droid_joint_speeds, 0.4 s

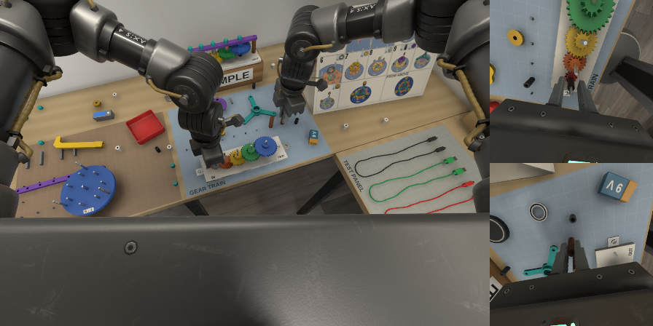R joints 92 12 -122 84 -59 6 -124, 551 -133 40, 0 0 -100, -95 -30 0, 13. L joints 92 8 -116 118 -66 -10 124, 388 86 54, 0 0 -100, -95 -30 0, 25. Torso joints 776. Base. Camera 111 0 629, 42 0 -91, -1 -100 0

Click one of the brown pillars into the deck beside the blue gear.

[0.06, 0.01, 0.03, 0.05, -0.04, 0.03, 0.03, 1.00, 0.29, 0.16, 0.09, 0.26, -0.03, 0.21, 0.12, 0.78, 0.004, 0.000, 0.000, 0.000]
